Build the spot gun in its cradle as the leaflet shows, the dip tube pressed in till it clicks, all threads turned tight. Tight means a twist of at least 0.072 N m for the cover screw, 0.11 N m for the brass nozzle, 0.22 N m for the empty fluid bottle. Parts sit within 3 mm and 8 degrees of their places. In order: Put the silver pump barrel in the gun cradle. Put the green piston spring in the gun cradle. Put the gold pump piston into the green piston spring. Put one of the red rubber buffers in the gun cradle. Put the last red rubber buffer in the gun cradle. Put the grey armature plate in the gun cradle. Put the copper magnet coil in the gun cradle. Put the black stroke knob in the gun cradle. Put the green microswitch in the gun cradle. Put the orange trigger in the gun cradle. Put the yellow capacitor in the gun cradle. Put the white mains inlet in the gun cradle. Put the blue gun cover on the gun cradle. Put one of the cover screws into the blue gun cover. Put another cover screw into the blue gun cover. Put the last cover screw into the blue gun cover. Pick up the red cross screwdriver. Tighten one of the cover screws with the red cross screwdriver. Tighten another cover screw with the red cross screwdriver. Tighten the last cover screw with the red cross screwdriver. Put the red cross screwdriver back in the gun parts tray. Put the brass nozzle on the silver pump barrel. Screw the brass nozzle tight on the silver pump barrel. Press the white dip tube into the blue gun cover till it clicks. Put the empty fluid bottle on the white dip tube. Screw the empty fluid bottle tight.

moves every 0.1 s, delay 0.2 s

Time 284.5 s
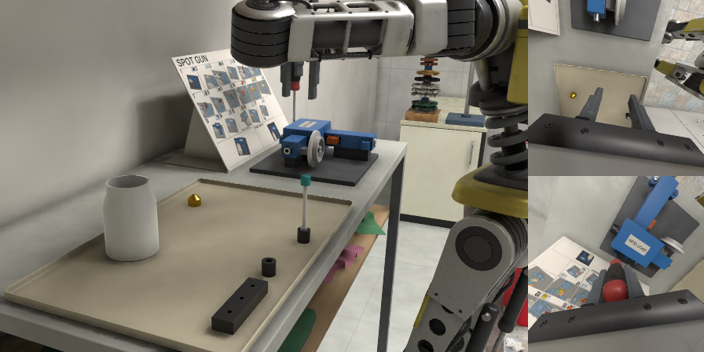C518 R520543602502600501536500407029e591491602 L516543517500600500588500452046e496509450

R500500500500443500500e501499501
R499500500500442500500
R500499500500442500500
R500500500500442500500
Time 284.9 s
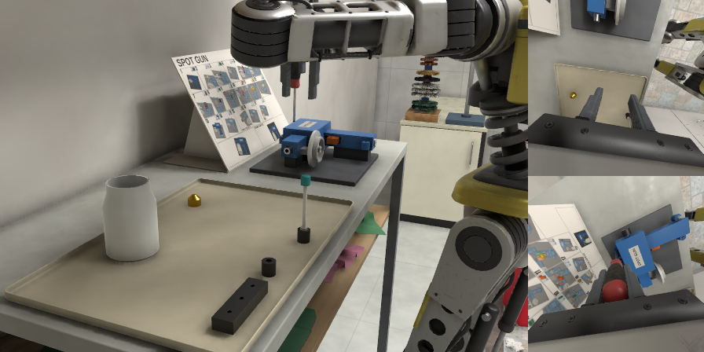C518 R520542602501600502587500452029e591491602 L516543517500600500588500452046e496509450

R500500501500441500500e501501502
R500500500500441500500
R500500500500442500500
R500501500500442500500
